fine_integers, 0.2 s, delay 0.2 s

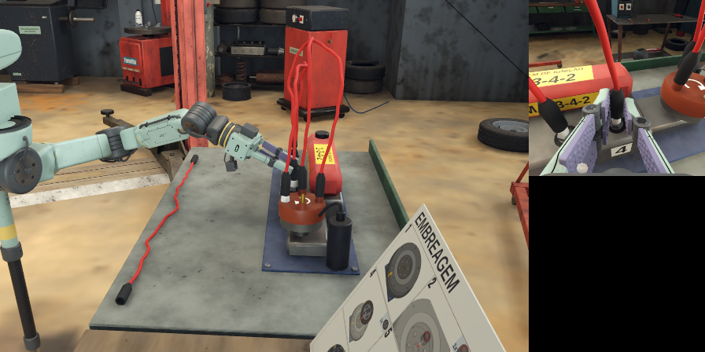R 864 91 135, 89 -24 -38, -26 -97 1, 17. Base. Camera 869 -1044 573, -5 92 -38, 100 6 1
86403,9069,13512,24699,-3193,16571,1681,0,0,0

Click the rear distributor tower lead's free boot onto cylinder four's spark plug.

85377,9451,14058,24663,-3262,16723,3001,9,1,-1
